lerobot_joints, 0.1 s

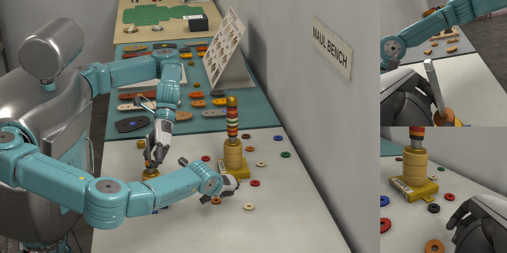R joints 92 20 -93 77 100 -37 16, 566 56 20, -32 38 -87, 75 66 1, 29, tips 16 16 107, 16 78 108, 6 43 74. L joints 102 50 -89 129 98 -44 30, 374 35 125, -40 -30 -87, -58 81 -1, 14, tips 17 -26 107, 17 -66 108, 6 -45 63. Torso joints 193. Base. Camera 844 -1277 902, -23 87 -43, 97 23 -5
{"right_j1.pos": 91.8, "right_j2.pos": 19.9, "right_j3.pos": -92.9, "right_j4.pos": 77.4, "right_j5.pos": 99.9, "right_j6.pos": -36.7, "right_j7.pos": 16.4, "right_grip.pos": 30, "right_thumb_x.pos": 15.7, "right_thumb_y.pos": 16.4, "right_thumb_z.pos": 107.1, "right_index_x.pos": 16.1, "right_index_y.pos": 77.6, "right_index_z.pos": 107.5, "right_middle_x.pos": 6.1, "right_middle_y.pos": 43.4, "right_middle_z.pos": 73.7, "left_j1.pos": 102.1, "left_j2.pos": 50.1, "left_j3.pos": -89.3, "left_j4.pos": 128.9, "left_j5.pos": 98.1, "left_j6.pos": -44.2, "left_j7.pos": 30.5, "left_grip.pos": 15, "left_thumb_x.pos": 17.4, "left_thumb_y.pos": -26.0, "left_thumb_z.pos": 107.0, "left_index_x.pos": 17.3, "left_index_y.pos": -65.7, "left_index_z.pos": 108.4, "left_middle_x.pos": 6.5, "left_middle_y.pos": -44.8, "left_middle_z.pos": 63.3, "t1.pos": 192.7, "forward.pos": 0.0, "left.pos": 0.0, "turn_left.pos": 0.0}

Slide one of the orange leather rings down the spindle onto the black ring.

{"right_j1.pos": 91.8, "right_j2.pos": 19.9, "right_j3.pos": -92.9, "right_j4.pos": 77.5, "right_j5.pos": 99.9, "right_j6.pos": -36.7, "right_j7.pos": 16.4, "right_grip.pos": 31, "right_thumb_x.pos": 15.9, "right_thumb_y.pos": 15.7, "right_thumb_z.pos": 107.6, "right_index_x.pos": 16.4, "right_index_y.pos": 77.5, "right_index_z.pos": 107.6, "right_middle_x.pos": 6.1, "right_middle_y.pos": 43.4, "right_middle_z.pos": 73.8, "left_j1.pos": 102.3, "left_j2.pos": 50.0, "left_j3.pos": -89.2, "left_j4.pos": 128.9, "left_j5.pos": 98.3, "left_j6.pos": -44.3, "left_j7.pos": 30.5, "left_grip.pos": 16, "left_thumb_x.pos": 17.4, "left_thumb_y.pos": -25.1, "left_thumb_z.pos": 107.0, "left_index_x.pos": 17.3, "left_index_y.pos": -66.7, "left_index_z.pos": 108.4, "left_middle_x.pos": 6.5, "left_middle_y.pos": -44.5, "left_middle_z.pos": 63.9, "t1.pos": 192.7, "forward.pos": 0.0, "left.pos": 0.0, "turn_left.pos": 0.0}
